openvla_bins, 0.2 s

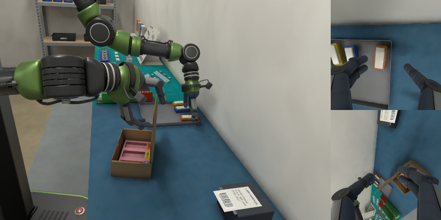R -32 2 630, 49 52 70, -64 76 -11, 54, tips 0 -36 145, 12 35 146, -12 35 146. L 108 3 1073, 2 81 59, 14 58 -80, 80, tips 0 49 146, 12 -48 147, -12 -48 147. Base. Camera 543, 7 -89 -45

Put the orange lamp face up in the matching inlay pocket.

128 128 128 128 128 128 110 128 128 128 128 128 128 128 128 128 128 128 128 128 128 128 162 128 128 128 128 128 128 128 128 128 128 128 128
